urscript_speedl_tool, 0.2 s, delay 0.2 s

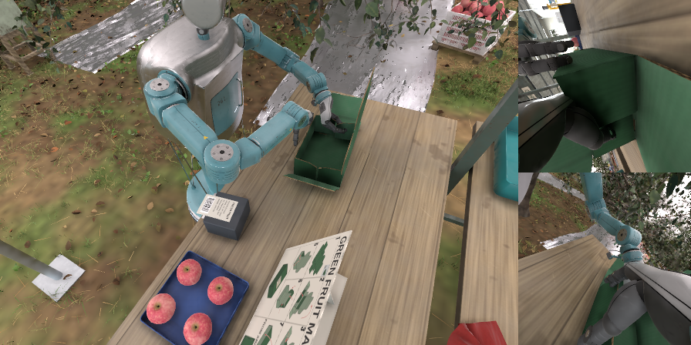R 119 729 779, 6 99 10, 47 -11 87, 96, tips 15 -12 123, 21 104 125, 4 106 125. L 287 754 807, 77 50 -39, 45 0 89, 0, tips 16 -38 124, 20 -49 125, 8 -49 125. Base. Camera 810, -5 78 63, 100 6 0

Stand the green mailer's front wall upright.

speedl(in_tool([0.021, -0.132, -0.162, -0.16, -0.03, 0.08]), a=5) # right
rq_move(44) # right
set_thumb([0.000, 0.058, 0.003]) # right
set_index([0.000, -0.048, 0.002]) # right
set_middle([0.008, -0.043, 0.000]) # right
speedl(in_tool([0.000, 0.000, 0.000, 0.00, 0.00, 0.00]), a=5) # left
rq_move(255) # left
set_thumb([0.000, 0.000, 0.000]) # left
set_index([0.000, 0.000, 0.000]) # left
set_middle([0.000, 0.000, 0.000]) # left
set_base([0.000, 0.000, 0.00])
